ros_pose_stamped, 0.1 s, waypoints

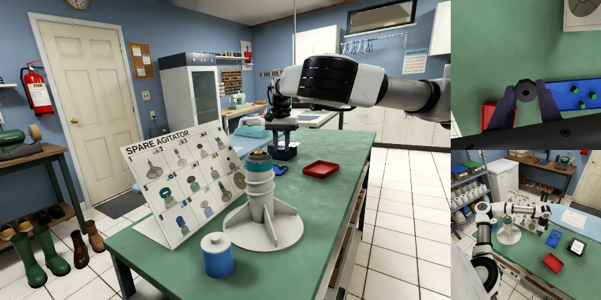R 707 98 150, 1 0 -100, 90 44 1, 29. Base. Camera 155 719 403, 80 -53 -29, -57 -81 -9
pose: {position: {x: 0.7066, y: 0.0982, z: 0.1499}, orientation: {x: 0.527, y: 0.850, z: 0.004, w: 0.004}}
gripper: {position: 0.0289}
base: {forward: 0.0000, left: 0.0000, turn_left: 0.000}

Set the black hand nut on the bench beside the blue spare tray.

pose: {position: {x: 0.7066, y: 0.0982, z: 0.0869}, orientation: {x: 0.498, y: 0.867, z: 0.004, w: 0.003}}
gripper: {position: 0.0249}
base: {forward: 0.0002, left: -0.0002, turn_left: 0.000}
